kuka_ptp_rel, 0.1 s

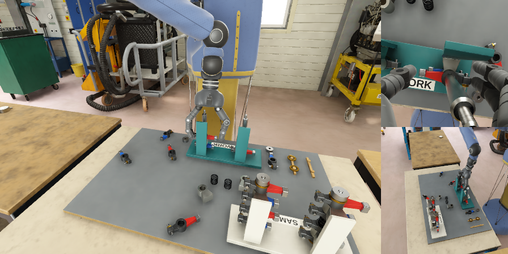R joints 111 30 -124 123 -65 -12 -82, 686 -151 103, 27 -7 -96, -18 -98 3, 97, tips 0 -61 177, 15 58 178, -15 59 178. Torso joints 689. Base. Camera 1342 -215 525, -86 0 -51, 1 100 -1

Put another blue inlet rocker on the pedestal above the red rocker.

PTP_REL {A1 0.45, A2 0.09, A3 0.22, A4 0.18, A5 -0.25, A6 0.47, A7 0.09}
GRIP(96.7)
